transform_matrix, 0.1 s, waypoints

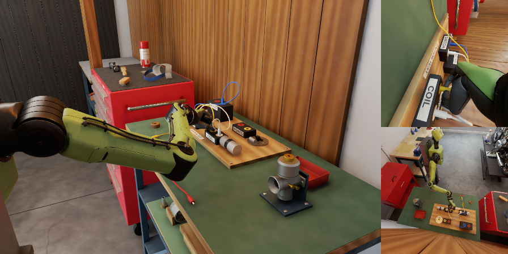R 499 -692 55, -11 -84 -53, 98 -18 8, 0, tips 14 37 105, 18 57 109, 7 45 63, -10 43 56. Base. Camera -553 -326 518, 90 -22 -38, -25 -97 -3
matrix: 0.158 0.981 -0.114 0.499 0.507 -0.179 -0.843 -0.692 -0.847 0.076 -0.526 0.055; gripper: 0.000; thumb: 0.014 0.037 0.105; index: 0.018 0.057 0.109; middle: 0.007 0.045 0.063; ring: -0.010 0.043 0.056
base: 0.000 0.000 0.000

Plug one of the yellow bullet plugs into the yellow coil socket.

matrix: 0.150 0.981 -0.123 0.499 0.510 -0.183 -0.841 -0.695 -0.847 0.063 -0.528 0.054; gripper: 0.001; thumb: 0.018 0.032 0.106; index: 0.018 0.062 0.107; middle: 0.006 0.044 0.072; ring: -0.009 0.039 0.063
